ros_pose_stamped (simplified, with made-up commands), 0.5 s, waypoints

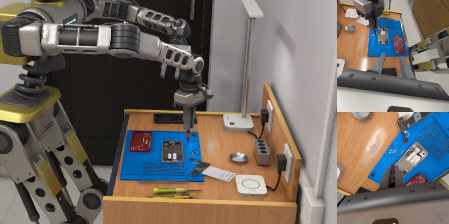R 495 30 91, 0 0 -100, -42 -91 0, 11. L 380 235 184, 0 -80 -60, -100 0 0, 40. Base. Camera 797 -1607 825, -20 90 -38, 97 23 3
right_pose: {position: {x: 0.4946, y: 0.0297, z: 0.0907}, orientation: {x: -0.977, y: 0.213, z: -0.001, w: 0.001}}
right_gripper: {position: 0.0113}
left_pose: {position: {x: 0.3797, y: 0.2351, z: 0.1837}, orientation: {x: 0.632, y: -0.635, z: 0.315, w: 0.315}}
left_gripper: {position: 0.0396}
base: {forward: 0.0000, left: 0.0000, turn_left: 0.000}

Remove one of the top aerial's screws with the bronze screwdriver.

right_pose: {position: {x: 0.5036, y: 0.0524, z: 0.0907}, orientation: {x: -0.792, y: 0.611, z: 0.000, w: 0.000}}
right_gripper: {position: 0.0000}
left_pose: {position: {x: 0.3805, y: 0.2362, z: 0.1838}, orientation: {x: 0.631, y: -0.635, z: 0.315, w: 0.316}}
base: {forward: 0.0009, left: 0.0000, turn_left: 0.000}
